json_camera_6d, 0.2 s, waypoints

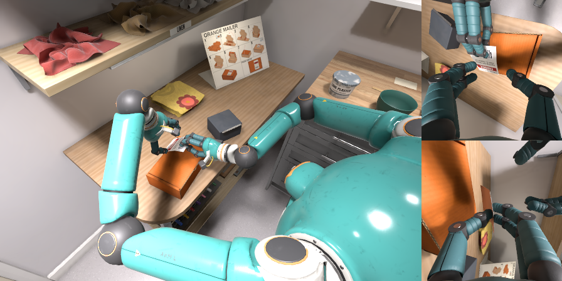R -91 14 811, -85 -16 50, -24 -72 -65, 0, tips 0 -5 144, 12 7 146, -12 7 146. L -137 1 748, 21 37 91, -40 87 -27, 52, tips 0 35 145, 12 -34 146, -12 -34 146. Base. Camera 1582, 2 -65 -76
{"right": {"position": [-0.091, 0.014, 0.811], "rotation": [-0.462, 0.674, -0.576, -0.245, -0.721, -0.648], "gripper": 0.000, "thumb": [0.000, -0.005, 0.144], "index": [0.012, 0.007, 0.146], "middle": [-0.012, 0.007, 0.146]}, "left": {"position": [-0.137, 0.001, 0.748], "rotation": [0.891, 0.311, -0.332, -0.405, 0.875, -0.266], "gripper": 0.052, "thumb": [0.000, 0.035, 0.145], "index": [0.012, -0.034, 0.146], "middle": [-0.012, -0.034, 0.146]}, "base": [0.000, 0.000, 0.000]}

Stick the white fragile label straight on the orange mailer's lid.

{"right": {"position": [-0.089, 0.025, 0.823], "rotation": [-0.470, 0.671, -0.573, -0.243, -0.723, -0.646], "gripper": 0.000, "thumb": [0.000, 0.004, 0.140], "index": [0.012, -0.004, 0.141], "middle": [-0.012, -0.003, 0.141]}, "left": {"position": [-0.138, 0.014, 0.762], "rotation": [0.890, 0.311, -0.332, -0.405, 0.875, -0.266], "gripper": 0.052, "thumb": [0.000, 0.035, 0.145], "index": [0.012, -0.034, 0.146], "middle": [-0.012, -0.035, 0.146]}, "base": [0.000, 0.000, 0.000]}
